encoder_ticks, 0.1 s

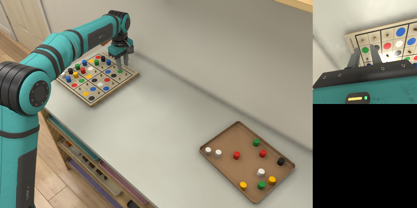R joints -43 26 80 0 74 -69, 678 576 80, 0 0 -100, -93 -37 0, 31. Camera 364 -394 886, 31 61 -73, 89 -45 0
1559,2342,2960,2049,2886,1264,31

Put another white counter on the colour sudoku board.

1610,2312,3005,2048,2872,1204,31
